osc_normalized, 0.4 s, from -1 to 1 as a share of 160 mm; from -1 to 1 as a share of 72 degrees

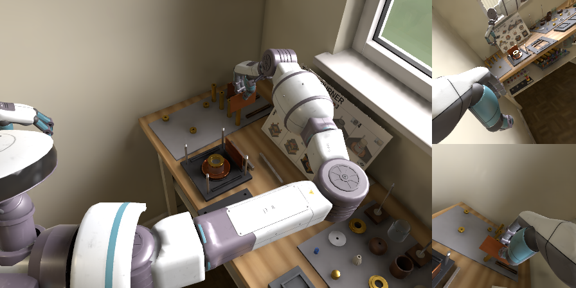R 796 -467 196, 8 4 -100, 83 55 9, 0, tips 22 48 152, 33 65 154, 10 65 154. L 501 170 257, 1 0 -100, -49 87 -1, 58, tips 21 -19 153, 30 -97 154, 6 -97 155. Base. Camera -247 -382 1100, 66 1 -75, 1 -100 0

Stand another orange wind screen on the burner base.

[-0.571, 0.130, 0.051, 0.000, -0.006, -0.011, 1.00, 0.000, 0.000, 0.000, 0.000, 0.000, 0.000, 0.000, 0.000, 0.000, 0.000, 0.000, 0.000, 0.000, 0.000, 0.000, 0.03, 0.000, 0.000, 0.000, 0.000, 0.000, 0.000, 0.000, 0.000, 0.000, 0.000, 0.000, 0.000]
